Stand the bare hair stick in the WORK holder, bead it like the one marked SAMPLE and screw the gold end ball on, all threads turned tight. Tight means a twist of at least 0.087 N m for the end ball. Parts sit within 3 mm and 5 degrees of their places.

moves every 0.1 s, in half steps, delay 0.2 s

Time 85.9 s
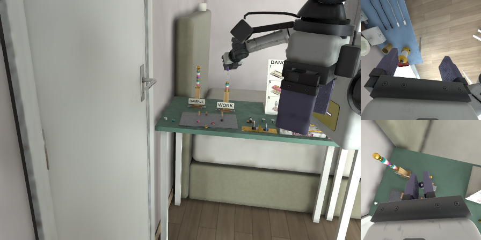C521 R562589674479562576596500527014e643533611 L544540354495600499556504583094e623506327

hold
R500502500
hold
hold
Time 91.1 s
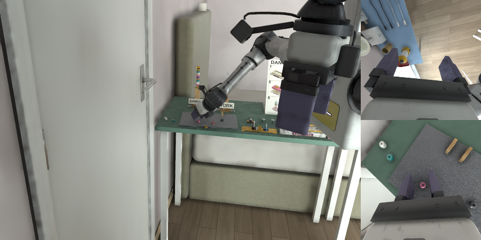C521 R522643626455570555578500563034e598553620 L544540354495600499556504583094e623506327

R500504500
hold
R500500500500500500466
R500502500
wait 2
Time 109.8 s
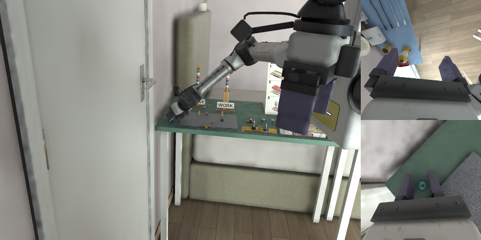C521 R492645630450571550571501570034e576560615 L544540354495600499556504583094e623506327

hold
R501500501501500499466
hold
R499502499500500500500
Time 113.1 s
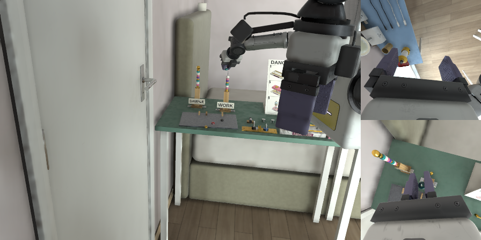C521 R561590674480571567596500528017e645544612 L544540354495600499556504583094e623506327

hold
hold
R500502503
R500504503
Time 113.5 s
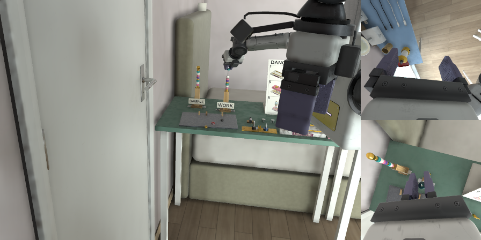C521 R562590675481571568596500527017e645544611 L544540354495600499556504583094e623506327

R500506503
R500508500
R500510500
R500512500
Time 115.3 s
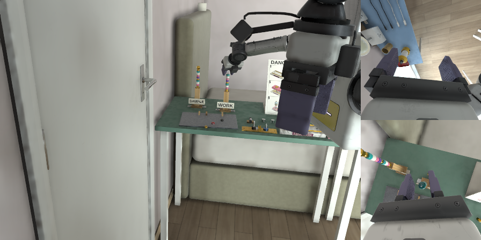C521 R562597675481571568596500527034e645546612 L544540354495600499556504583094e623506327

R496520408497512500500e505504497
R477532402497514500500e488512508
R463544406497514500500e459518519
R452550412499514499500e437518529
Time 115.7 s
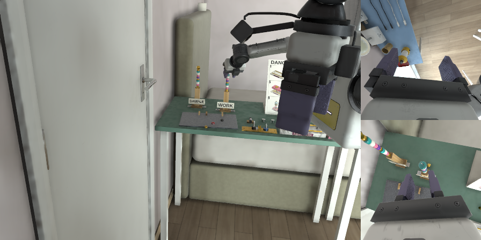C521 R562601657486572568598500520034e646547611 L544540354495600499556503583094e623506327

R447554418499516499500
R446554420497516500500
R444556421497516500500
R446556420496516499500
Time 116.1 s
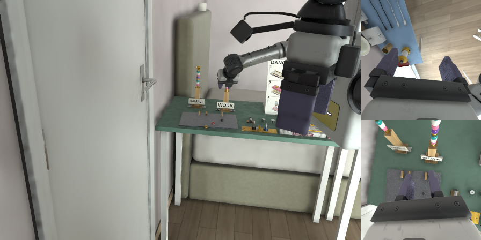C521 R553610641493572569599500510034e631550617 L544540354495600499556504583094e623506327

R444556421496514499500
R447556424497514500500
R450556426497514500500
R459552437497512500500
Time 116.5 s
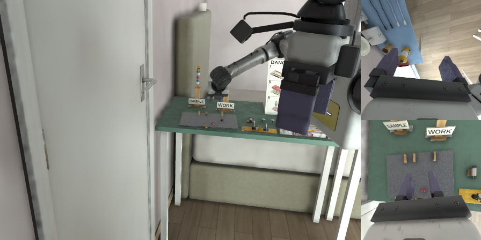C521 R540623623501574568600500498034e607552620 L544540354495600499556504583094e623506327

R469546454499508499500
R481540473499506499500
R488532484
R495520493
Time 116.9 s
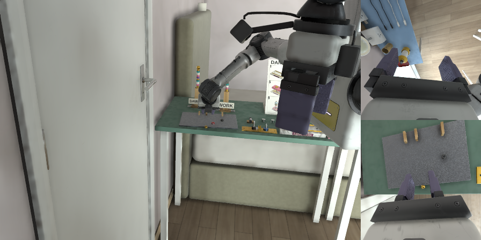C521 R534632613505574567600500492034e588554619 L544540354495600499556504583094e623506327

R498510496
hold
R500500500
hold
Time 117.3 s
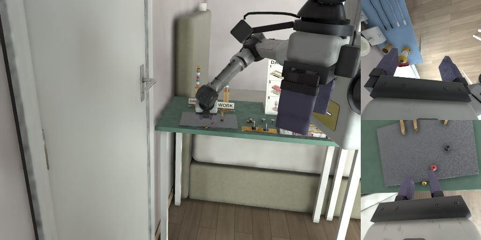C521 R533636611506574566600500491034e586555618 L544540354495600499556504583094e623506327

hold
hold
R500512500506500500500
R503524500514500499500
R503534497514498499500
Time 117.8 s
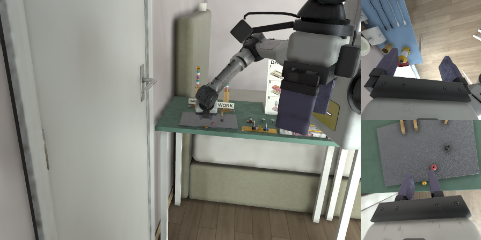C521 R533637612506573568600500491034e585555618 L544540354495600499556504583094e623506327

R503538497508498499500
R501534501504500498500
R500524500
hold
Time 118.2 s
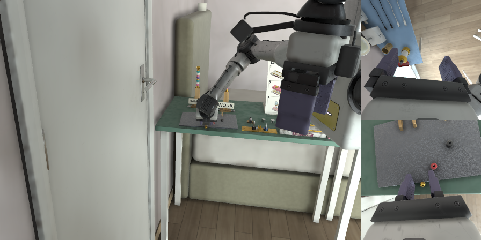C521 R533644611506568573600500492034e578558616 L544540354495600499556504583094e623506327

hold
R500500500
R500500500500500500466
R500502500
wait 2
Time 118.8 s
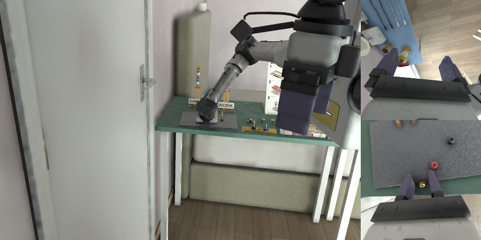C521 R533645611506568573600500492034e577559616 L544540354495600499556504583094e623506327

hold
hold
hold
hold
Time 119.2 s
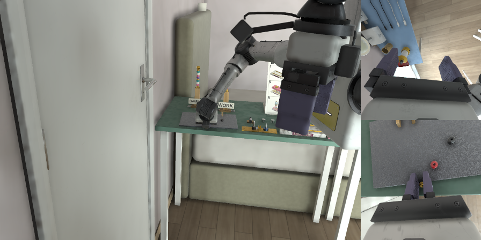C521 R533645611506568573600500492012e577559616 L544540354495600499556504583094e623506327

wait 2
R502480504497498500500
R504456511494498500500
R513436530487494499500
R521428548480492498500
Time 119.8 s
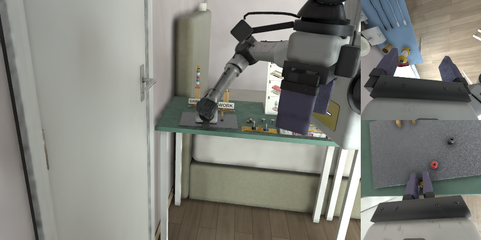C521 R533643612506569572600500492012e581557617 L544540354495600499556504583094e623506327

R529430563476490497500
R531434570473488497500
R531438573473488497500
R534440576473488497500e607498491
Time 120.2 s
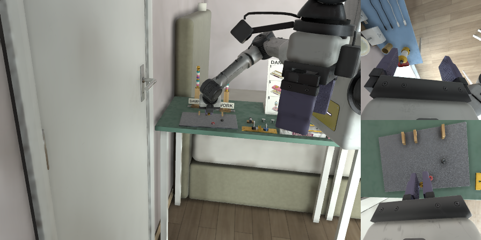C521 R538628622503579561600497498012e606551621 L544540354495600499556504583094e623506327

R534440576473488497500e590502489
R534440576472488499500
R533440575473486497500
R533440575471486496500
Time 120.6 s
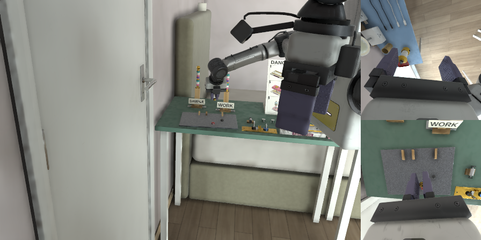C521 R545616637500590544600496508012e625551618 L544540354495600499556504583094e623506327

R533440575471488496500e521502494
R534440576473488497500e510504498
R534444576474488499500e496504502
R533450572476488497500
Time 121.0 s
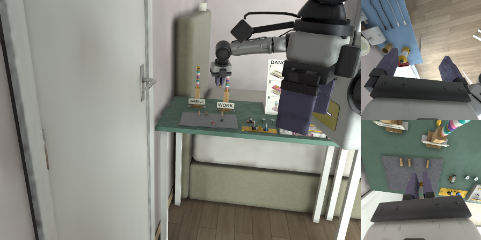C521 R552603653499597524599497517012e630550617 L544540354495600499556504583094e623506327

R528464559481490497500
R523478547487494497500
R519488541489496498500
R516492539490496499500
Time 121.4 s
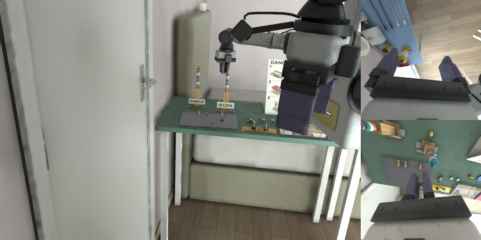C521 R558594667499600509597499525012e627550618 L544540354495600499556504583094e623506327

R515500535493496499500
R513504528
R507504517
R503502508500500500500
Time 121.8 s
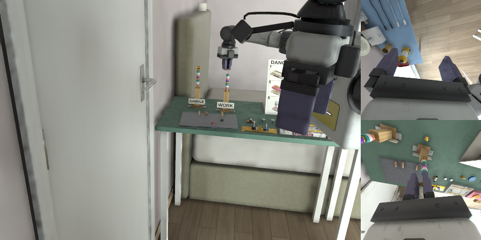C521 R562593674499600502596500527012e622550619 L544540354495600499556504583094e623506327

hold
hold
hold
R500502500
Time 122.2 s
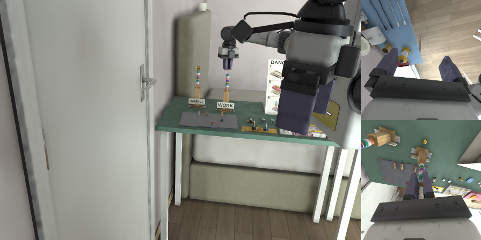C521 R562593676499600502596500527012e622550619 L544540354495600499556504583094e623506327

R500504500
R500506500
R500508500
R500510500
R500510500
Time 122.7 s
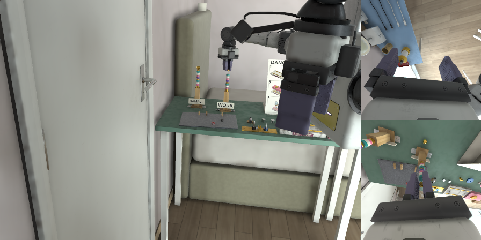C521 R562595676499600502596500527012e622550619 L544540354495600499556504583094e623506327

hold
hold
hold
R500506500
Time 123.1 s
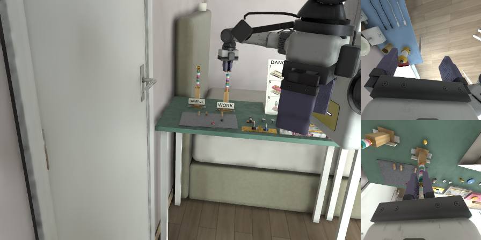C521 R562596676499600502596500527012e622550619 L544540354495600499556504583094e623506327

R501512501500500500522
R501512501
hold
hold
hold
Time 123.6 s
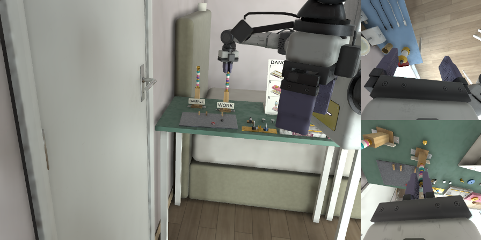C521 R563598676499600502596500527020e622550619 L544540354495600499556504583094e623506327

hold
hold
hold
R499492501511500502500
R499482504523498507500
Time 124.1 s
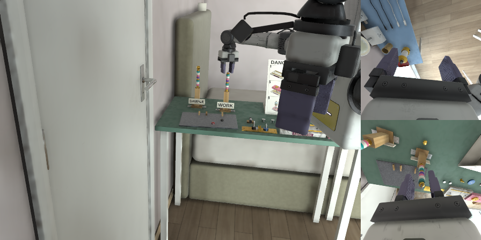C521 R562598676499600502596500527034e622550619 L544540354495600499556504583094e623506327

R500476506532498509500
R502476507535500512493e549502490
R502478507536500511500e547506486 Le499502501
R505480510536498511500e543506485
